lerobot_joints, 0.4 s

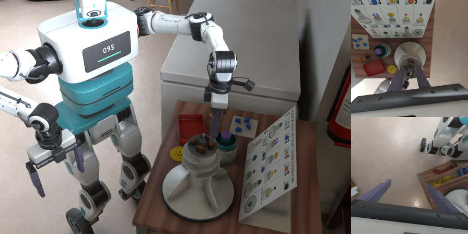R joints -16 121 9 122 112 -67 34, 357 -363 978, 0 0 -100, 0 100 0, 128. L joints 106 8 -96 48 -75 98 80, 584 86 1064, -1 -1 -100, 64 -77 0, 35. Torso joints 369. Base. Camera 1111 -635 1881, -53 54 -66, 70 71 2
{"right_j1.pos": -16.3, "right_j2.pos": 121.5, "right_j3.pos": 9.2, "right_j4.pos": 121.6, "right_j5.pos": 112.2, "right_j6.pos": -67.2, "right_j7.pos": 34.4, "right_grip.pos": 100, "left_j1.pos": 106.1, "left_j2.pos": 8.2, "left_j3.pos": -96.2, "left_j4.pos": 48.5, "left_j5.pos": -74.9, "left_j6.pos": 97.9, "left_j7.pos": 80.5, "left_grip.pos": 28, "t1.pos": 369.2, "forward.pos": 0.0, "left.pos": 0.0, "turn_left.pos": 0.0}

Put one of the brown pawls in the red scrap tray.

{"right_j1.pos": -16.3, "right_j2.pos": 121.4, "right_j3.pos": 9.2, "right_j4.pos": 121.6, "right_j5.pos": 112.3, "right_j6.pos": -67.2, "right_j7.pos": 34.3, "right_grip.pos": 100, "left_j1.pos": 105.6, "left_j2.pos": 7.2, "left_j3.pos": -96.5, "left_j4.pos": 47.7, "left_j5.pos": -75.6, "left_j6.pos": 96.9, "left_j7.pos": 80.0, "left_grip.pos": 28, "t1.pos": 369.2, "forward.pos": 0.0, "left.pos": 0.0, "turn_left.pos": 0.0}
